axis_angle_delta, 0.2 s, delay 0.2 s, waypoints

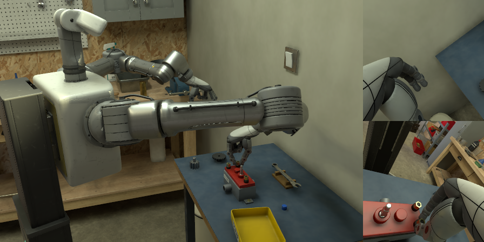R 534 -183 83, 1 1 -100, -62 78 1, 0, tips 17 39 134, 17 63 135, 7 48 68, -11 46 61. L 606 127 182, 0 0 -100, -95 31 0, 67, tips 12 -9 134, 26 -92 136, 6 -93 136, -11 -44 71. Base. Camera -232 -1016 692, 50 78 -37, 83 -55 -4

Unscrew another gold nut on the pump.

right rotation: -0.02 0.00 1.00 53.2; gripper: 0.0; thumb: 0.2 1.7 -0.6; index: 0.3 -1.6 -0.7; middle: 0.0 0.0 0.0; ring: 0.0 0.1 -0.1
left position: -0.1 0.0 0.1; rotation: 0.03 -0.24 0.97 0.8; gripper: 6.7; thumb: 0.0 0.0 0.0; index: 0.0 0.0 0.0; middle: 0.0 0.0 0.0; ring: 0.0 0.0 0.0
base: 0.0 0.0 0.0
